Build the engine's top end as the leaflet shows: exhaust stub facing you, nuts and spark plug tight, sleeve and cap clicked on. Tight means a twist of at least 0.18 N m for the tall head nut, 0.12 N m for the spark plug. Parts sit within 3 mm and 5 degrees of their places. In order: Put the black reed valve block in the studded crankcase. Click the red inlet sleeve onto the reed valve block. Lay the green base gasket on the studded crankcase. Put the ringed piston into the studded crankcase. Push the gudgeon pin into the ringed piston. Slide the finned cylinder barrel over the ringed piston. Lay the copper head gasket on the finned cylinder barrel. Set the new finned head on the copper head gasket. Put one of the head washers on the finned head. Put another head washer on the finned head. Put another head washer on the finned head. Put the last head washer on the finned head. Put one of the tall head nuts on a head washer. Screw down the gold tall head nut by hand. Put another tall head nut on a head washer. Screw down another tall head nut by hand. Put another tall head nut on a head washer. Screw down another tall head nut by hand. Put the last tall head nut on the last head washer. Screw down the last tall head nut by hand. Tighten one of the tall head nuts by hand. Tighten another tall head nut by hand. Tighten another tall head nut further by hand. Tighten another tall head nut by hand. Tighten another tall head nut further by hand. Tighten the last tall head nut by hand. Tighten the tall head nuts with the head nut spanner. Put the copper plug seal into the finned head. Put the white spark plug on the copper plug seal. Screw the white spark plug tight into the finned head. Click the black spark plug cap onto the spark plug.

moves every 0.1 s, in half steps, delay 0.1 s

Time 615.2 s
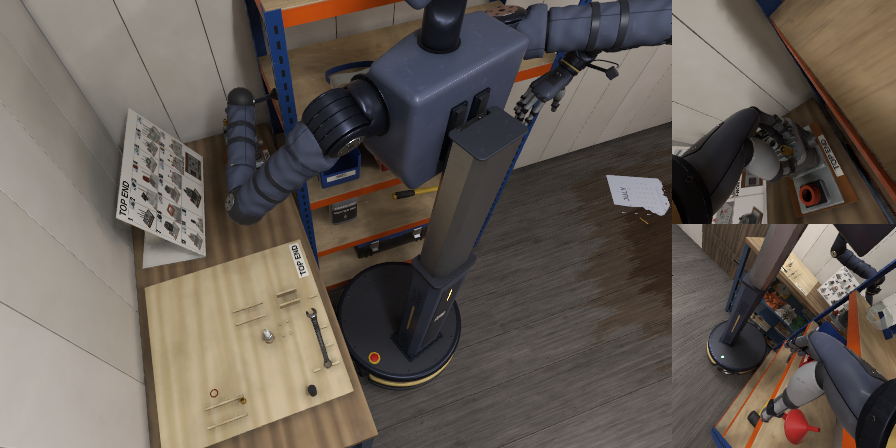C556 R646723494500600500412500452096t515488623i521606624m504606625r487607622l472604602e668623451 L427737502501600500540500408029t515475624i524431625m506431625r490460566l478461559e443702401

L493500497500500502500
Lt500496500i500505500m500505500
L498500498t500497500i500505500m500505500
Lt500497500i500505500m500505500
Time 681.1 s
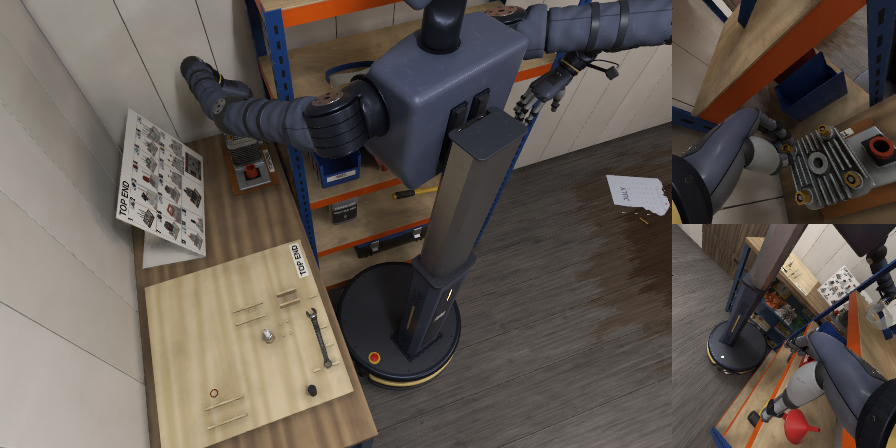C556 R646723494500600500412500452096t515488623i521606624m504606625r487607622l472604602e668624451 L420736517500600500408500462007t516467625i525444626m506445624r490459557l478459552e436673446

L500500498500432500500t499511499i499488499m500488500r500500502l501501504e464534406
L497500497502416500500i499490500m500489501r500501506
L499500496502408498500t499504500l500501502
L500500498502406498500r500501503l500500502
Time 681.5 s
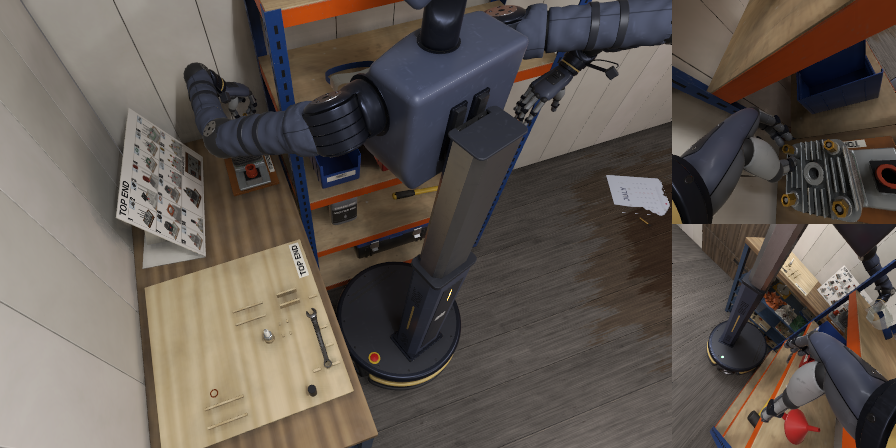C556 R646723494500600500412500452096t515488623i521606624m504606625r487607622l472604602e668623451 L420736518499600499426499432024t516474624i524434625m506436624r490459559l478460554e430679430

L502500502502410500500r500500502e499528433
L505500503502412500500r500500502e524554453
L502500502502408500500r500500502l500500502e550576476
L500500500500404500500e554570496
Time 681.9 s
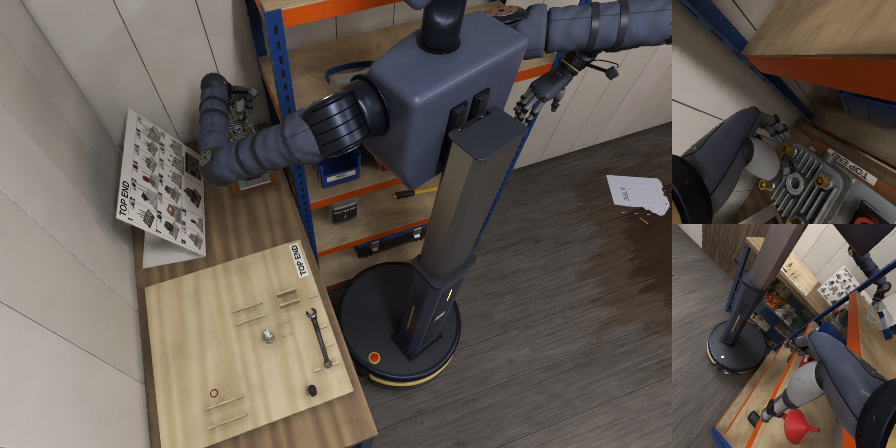C556 R646723494500600500412500452096t515488623i521606624m504606625r487607622l472604602e668623451 L421736518500600500494500400030t515476624i524431625m506431625r490460564l478460557e430687416

L498500498500400500500r500500501
L498500500500410500500l501500501
L498500500500448502500
hold
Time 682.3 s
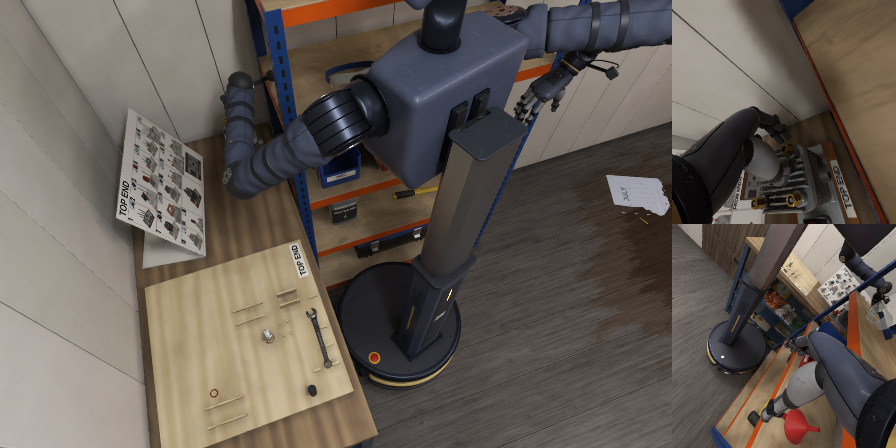C556 R646723494500600500412500452096t515488623i521606624m504606625r487607622l472604602e668623451 L421736517501600502560501420030t515476624i524431625m506431625r490460566l478460559e441699417

L500502498498498500500l500501501
hold
L500502498t500496500i500505500m500504500
L500504498496500501500
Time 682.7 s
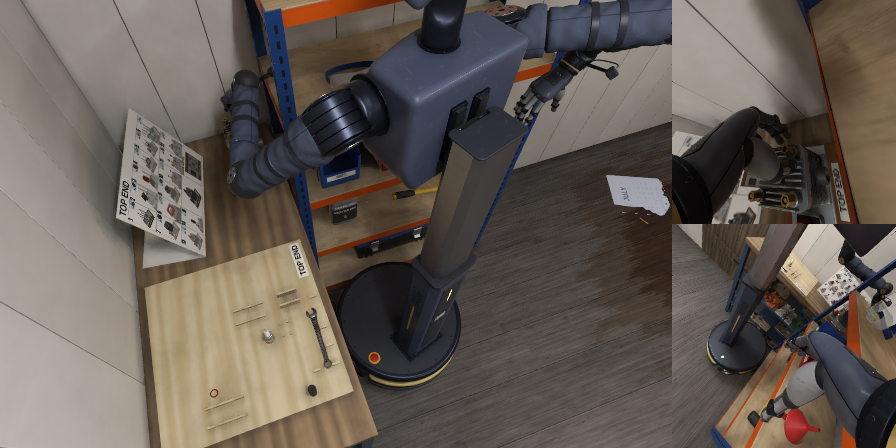C556 R646723494500600500412500452096t515488623i521606624m504606625r487607622l472604602e668623451 L420736517500600502565501424030t515476624i524431625m506431625r490460566l479461560e442699418

L498504498t500496500i500505500m500504500
L498502498498500498500t500496500i500505500m500504500
Li500505500m500504500
Lt500496500i500505500m500504500
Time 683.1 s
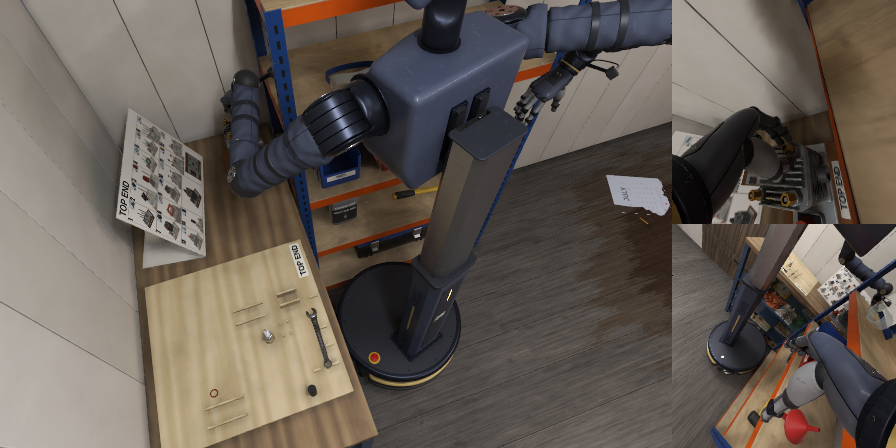C556 R646723494500600500412500452096t515488623i521606624m504606625r487607622l472604602e668623451 L420737517500600500565499424019t515471624i524437625m506436625r490460566l479461560e442699419

L500500500500514500500t500496500i500505500m500504500
L500500502500552500500t500496500i500505500m500504500
L500500500500584500500t500496500i500506500m500504500
L498500500500594500500t500501500i500506500m500504500
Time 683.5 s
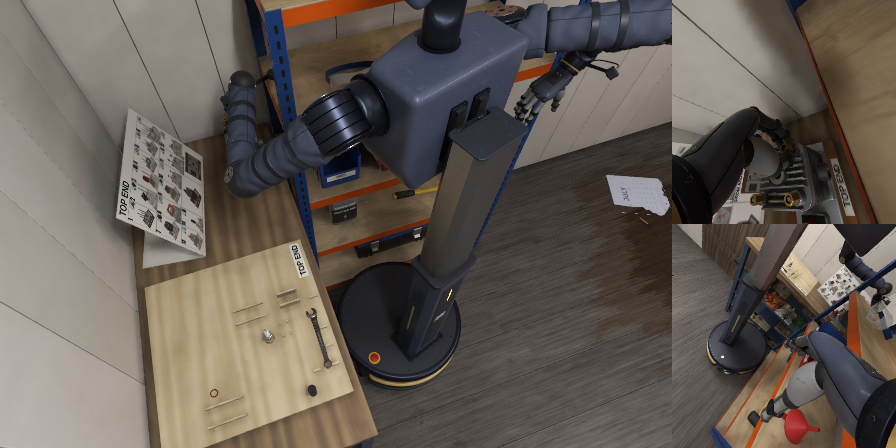C556 R646723494500600500412500452096t515488623i521606624m504606625r487607622l472604602e668623451 L420737517501600499551499414009t515467624i524443626m506442625r490460566l479461560e439698417

L498500500500592500500i499501499m500505500
L498500500502592500500t500493498i498505498m500501499l500500499
L500500500502592498500t501486496i497508496m500503497r500500498l501500498
L500500500500596498500t501482494i497511496m500505496r500500497l501500497
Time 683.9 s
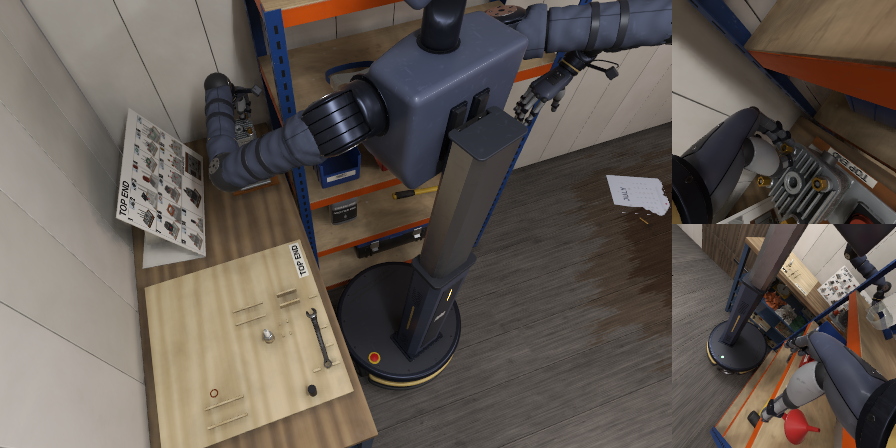C556 R646723494500600500412500452096t515488623i521606624m504606625r487607622l472604602e668623451 L420737517499600498494498400007t515467624i525444626m506446625r490460566l479461560e433690418

L500498500500600500500r500500497
L502498502502596500500t501485495r500500497l501500497
L502498502500588498500i497512496r500500497
L502498502500570498500r500500497l500500498
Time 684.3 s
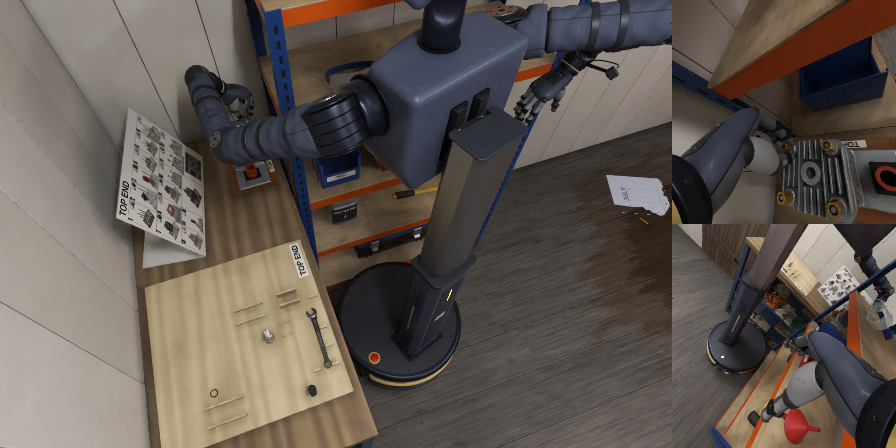C556 R646723494500600500412500452096t515488623i521606624m504606625r487607622l472604602e668623451 L420737517499600500424499435004t515464624i524444626m506446624r490461562l479461556e434682434

L502498500500538500500r500500497l500500498
hold
L502498500m499504498r500499498l500499498
Lt500489496i498509496m500502499
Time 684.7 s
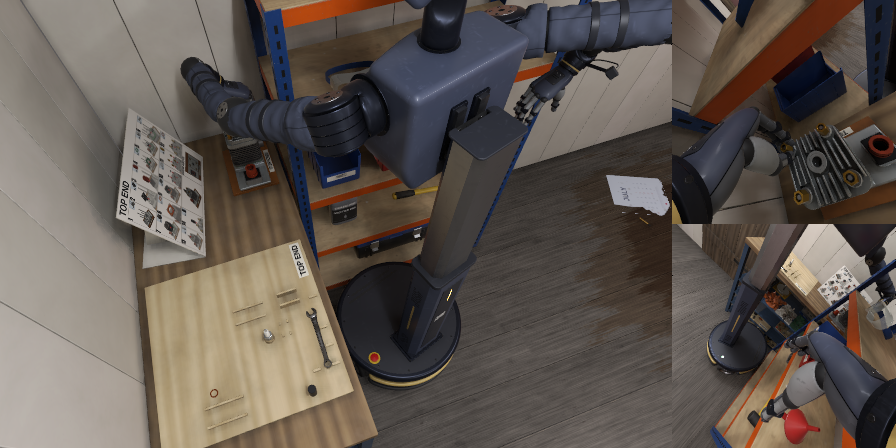C556 R646723494500600500412500452096t515488623i521606624m504606625r487607622l472604602e668623451 L420737517499600500407500463004t515464624i524445626m506446624r491461559l479461554e437675447

Li499508497m500502500
Lr499499499l500499499
Lt501489497e492490500
Le485480499
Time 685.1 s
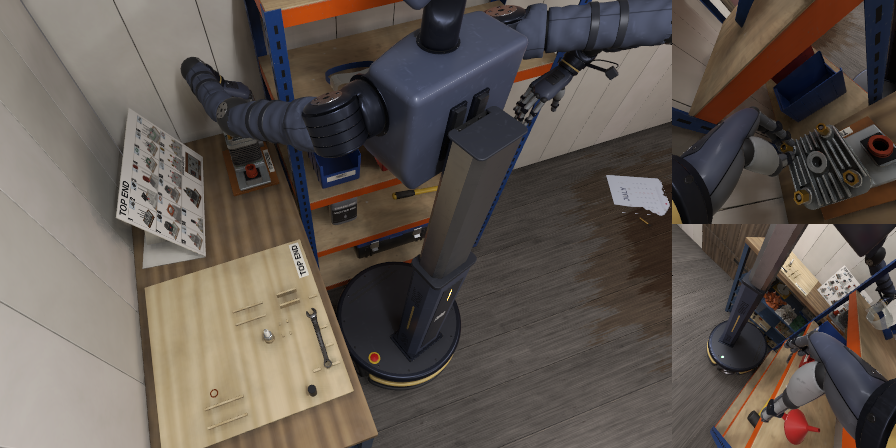C556 R646723494500600500412500452096t515488623i521606624m504606625r487607622l472604602e668623451 L420737517499600500407499463004t515465624i525446626m506446624r490460558l479460552e437675447

Lr500499499l500499499
Le489484498
Lr500498499e487480499
hold
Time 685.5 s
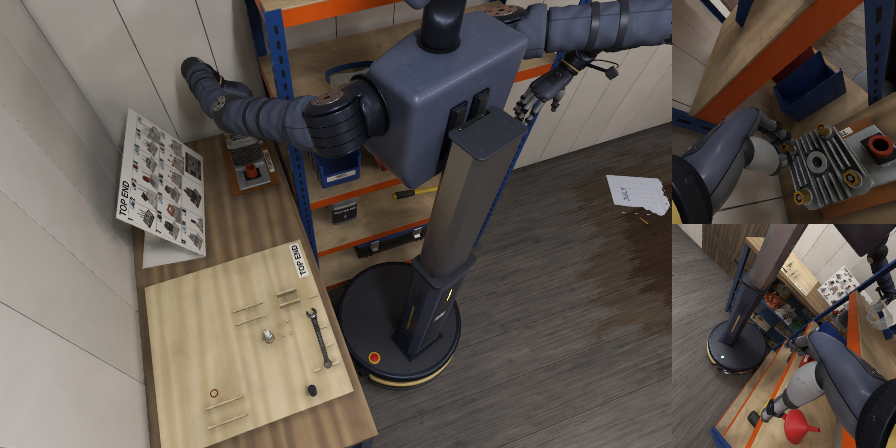C556 R646723494500600500412500452096t515488623i521606624m504606625r487607622l472604602e668623451 L420737517499600500407499463004t515465624i525446626m506446625r490459556l478459551e435672446

Le492482502
hold
Le495484503
hold
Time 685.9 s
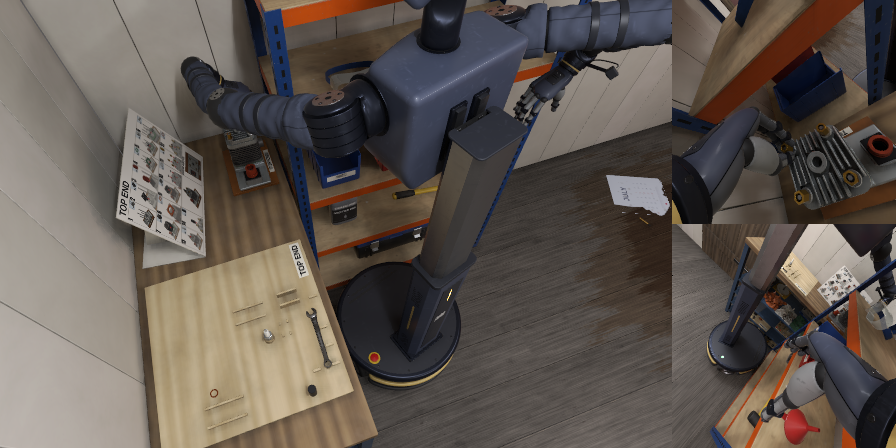C556 R646723494500600500412500452096t515488623i521606624m504606625r487607622l472604602e668623451 L420737517499600500407499463004t515465624i525446626m506446625r490457556l478458551e433668446

hold
hold
L500498500500498500500t501492497i498504498m500501499
Lt500498500i500501500m500501500
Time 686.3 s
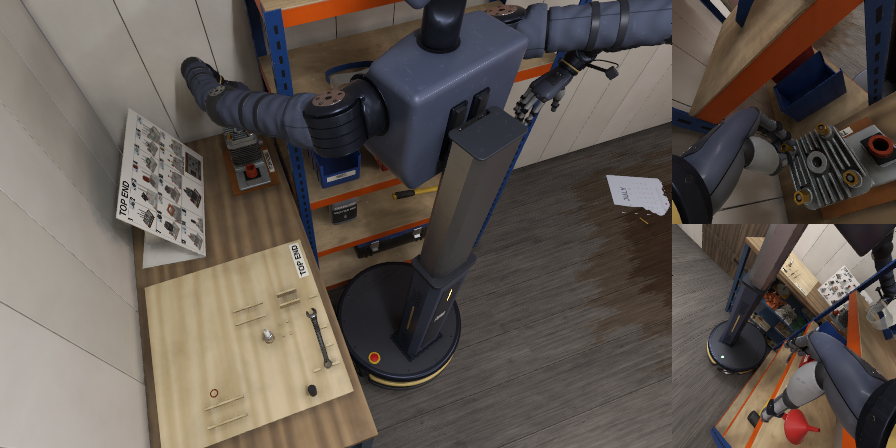C556 R646723494500600500412500452096t515488623i521606624m504606625r487607622l472604602e668623451 L420737517499600500407499463004t515465624i525446626m506446625r490457556l478458551e433667447

L502498500500498500500t500501500i500499500m500499500
L502498500500494500500t500502500i500498500m500498500
L500500500500466500500t500503500i500497500m500496500
L498500500500436500500t500504500i500493500m500494500r500500501l500500501
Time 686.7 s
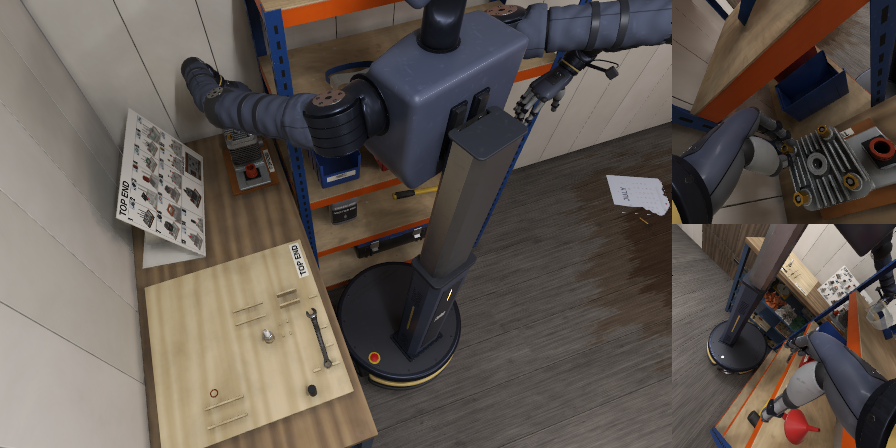C556 R646723494500600500412500452096t515488623i521606624m504606625r487607622l472604602e668623451 L421737518499600500410499457009t515468625i525444626m506444625r490457556l478458551e432667445

L497500497502420500500t500511499i499486499m500488500r500500503l500501504e451496403
L499500496502416500500t500507499i499489499r500501503l500501503
L500500498502418500500t500503500r500502506l501502505e468472431
L502498502502428502500i500499500r500501504l500500503
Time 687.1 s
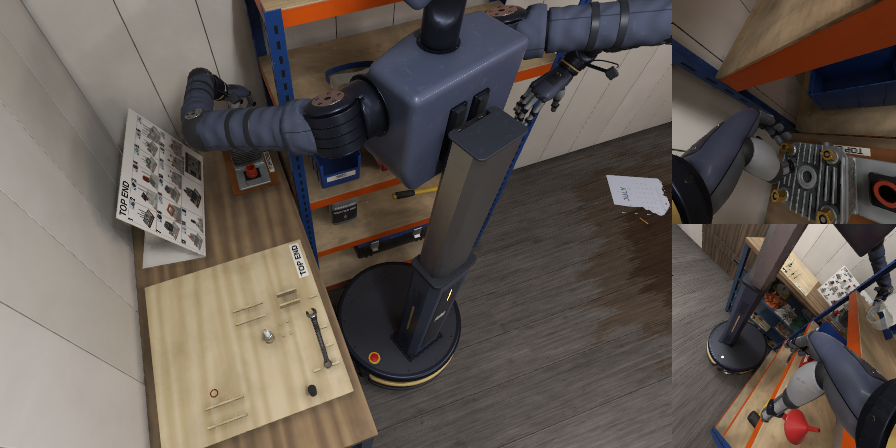C556 R645723493500600500412500452096t515488623i521606624m504606625r487607622l472604602e668623451 L420737517499600499449499414029t515476624i524431625m506432625r490458559l478459554e423666427

L502500502502440500500r500500504l500500503
L502500502502446500500r500500502
L500500498500446500500r500500502l501500501
L502500498500446498500l501500501e498502490
